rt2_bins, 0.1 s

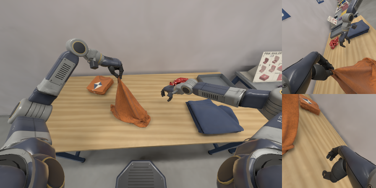R 565 -192 943, 0 0 -100, 87 49 0, 42, tips 15 18 124, 24 75 125, 6 75 125, -10 40 66, -21 39 59. L 558 128 1151, 6 -12 -99, -49 86 -13, 0, tips 15 -40 125, 24 -49 125, 6 -47 125, -10 -43 56, -22 -42 51. Base. Head 0 49. Camera 113 0 1504, 66 0 -75, 0 -100 0

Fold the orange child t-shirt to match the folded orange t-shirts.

0 128 128 128 128 128 128 145 128 128 128 128 128 128 128 128 128 128 128 128 128 128 128 128 128 128 128 128 128 255 128 128 128 128 128 128 128 128 128 128 128 128 128 128 128 128 128 128 128 128
